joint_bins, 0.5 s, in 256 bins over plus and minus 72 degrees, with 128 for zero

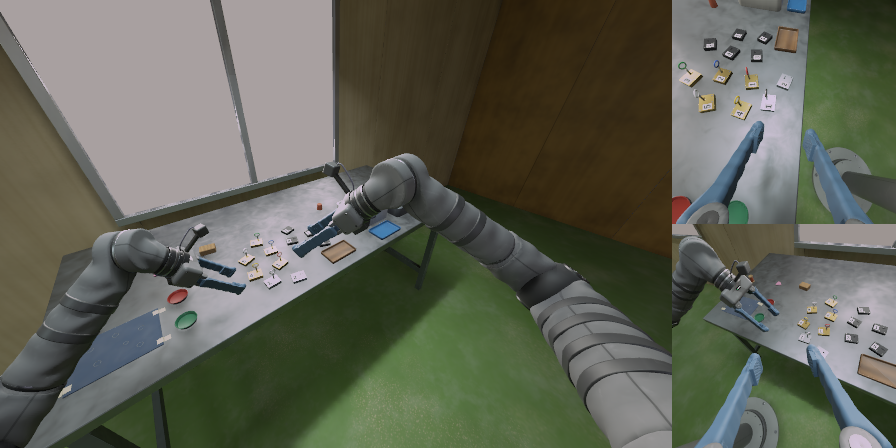R joints 71 30 -54 110 -124 86 -22, 536 40 302, 25 70 -67, 94 -34 -1, 70. L joints 28 44 -12 110 -141 104 -56, 563 262 145, 39 -49 -78, -81 -59 -3, 62. Camera 109 -4 626, 83 -4 -55, -5 -100 0

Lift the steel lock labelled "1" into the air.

128 128 128 128 128 128 128 144 154 119 95 95 125 121 130 127
